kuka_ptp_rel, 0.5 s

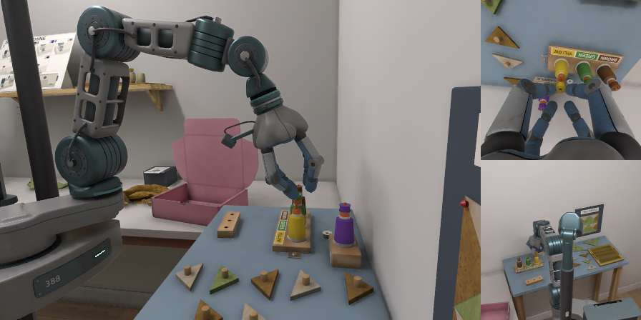R joints -63 56 11 98 -6 50 -51, 588 226 126, 33 11 -94, 41 88 25, 28, tips 0 -25 157, 24 0 158, 0 22 156, -22 0 156. Torso joints 523. Base. Camera 715 -367 301, -38 90 -20, 92 38 -5

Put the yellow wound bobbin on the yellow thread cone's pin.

PTP_REL {A1 0.37, A2 -0.80, A3 1.31, A4 -0.99, A5 0.26, A6 -0.31, A7 0.17}
GRIP(25.0)
SET_ring({ring_x -0.4, ring_y 0.0, ring_z -0.3})
